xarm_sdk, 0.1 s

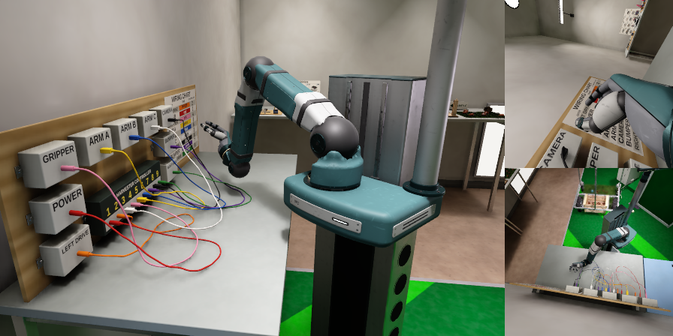R 37 -636 242, 51 -65 56, -79 -62 0, 19, tips 15 23 124, 15 70 125, 6 43 74. Base. Camera 715 514 491, -59 -75 -31, -78 62 -1
arm.set_servo_cartesian([37.5, -636.1, 242.1, -0.3, -55.6, 128.4])
arm.set_gripper_position(165)
arm.move_thumb(15.2, 23.3, 124.3)
arm.move_index(15.3, 70.5, 125.4)
arm.move_middle(6.1, 43.4, 74.3)
base.move(0.0, 0.0, 0.0)

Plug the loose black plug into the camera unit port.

arm.set_servo_cartesian([19.0, -633.1, 249.9, -0.3, -55.6, 126.9])
arm.set_gripper_position(286)
arm.move_thumb(15.3, 14.1, 124.3)
arm.move_index(15.3, 79.6, 125.4)
arm.move_middle(5.7, 43.5, 73.8)
base.move(-0.1, 0.0, 0.0)
